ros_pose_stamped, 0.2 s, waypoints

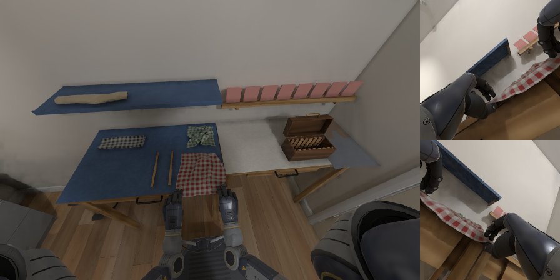R 353 -84 800, 89 0 -46, 46 3 89, 11, tips 15 34 125, 24 60 126, 6 60 126, -10 40 65, -22 39 59. L 353 105 803, 91 -1 -41, -41 3 -91, 11, tips 15 -34 124, 23 -60 125, 6 -60 126, -10 -40 66, -22 -40 59. Base. Head -6 49. Camera 108 -8 1442, 66 -7 -75, -10 -100 0
right_pose: {position: {x: 0.3533, y: -0.0841, z: 0.7998}, orientation: {x: 0.594, y: 0.612, z: 0.363, w: 0.374}}
right_gripper: {position: 0.0107}
right_thumb: {thumb_x: 0.0154, thumb_y: 0.0344, thumb_z: 0.1246}
right_index: {index_x: 0.0237, index_y: 0.0604, index_z: 0.1256}
right_middle: {middle_x: 0.0064, middle_y: 0.0598, middle_z: 0.1257}
right_ring: {ring_x: -0.0096, ring_y: 0.0403, ring_z: 0.0653}
right_little: {little_x: -0.0216, little_y: 0.0394, little_z: 0.0589}
left_pose: {position: {x: 0.3533, y: 0.1052, z: 0.8030}, orientation: {x: -0.580, y: 0.606, z: -0.383, w: 0.388}}
left_gripper: {position: 0.0111}
left_thumb: {thumb_x: 0.0151, thumb_y: -0.0339, thumb_z: 0.1244}
left_index: {index_x: 0.0233, index_y: -0.0604, index_z: 0.1251}
left_middle: {middle_x: 0.0064, middle_y: -0.0598, middle_z: 0.1257}
left_ring: {ring_x: -0.0098, ring_y: -0.0403, ring_z: 0.0661}
left_little: {little_x: -0.0217, little_y: -0.0397, little_z: 0.0591}
base: {forward: 0.0000, left: 0.0000, turn_left: 0.000}
head: {pan: -0.099, tilt: 0.850}

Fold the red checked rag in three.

right_pose: {position: {x: 0.3521, y: -0.0838, z: 0.8051}, orientation: {x: 0.586, y: 0.606, z: 0.373, w: 0.387}}
right_gripper: {position: 0.0000}
right_thumb: {thumb_x: 0.0154, thumb_y: 0.0458, thumb_z: 0.1248}
right_index: {index_x: 0.0240, index_y: 0.0476, index_z: 0.1249}
right_middle: {middle_x: 0.0066, middle_y: 0.0476, middle_z: 0.1253}
right_ring: {ring_x: -0.0096, ring_y: 0.0403, ring_z: 0.0648}
right_little: {little_x: -0.0215, little_y: 0.0394, little_z: 0.0591}
left_pose: {position: {x: 0.3531, y: 0.1053, z: 0.8038}, orientation: {x: -0.582, y: 0.608, z: -0.380, w: 0.384}}
left_gripper: {position: 0.0000}
left_thumb: {thumb_x: 0.0152, thumb_y: -0.0448, thumb_z: 0.1246}
left_index: {index_x: 0.0234, index_y: -0.0502, index_z: 0.1254}
left_middle: {middle_x: 0.0066, middle_y: -0.0472, middle_z: 0.1255}
left_ring: {ring_x: -0.0098, ring_y: -0.0402, ring_z: 0.0657}
left_little: {little_x: -0.0215, little_y: -0.0398, little_z: 0.0594}
base: {forward: 0.0000, left: -0.0005, turn_left: 0.000}
head: {pan: -0.101, tilt: 0.850}
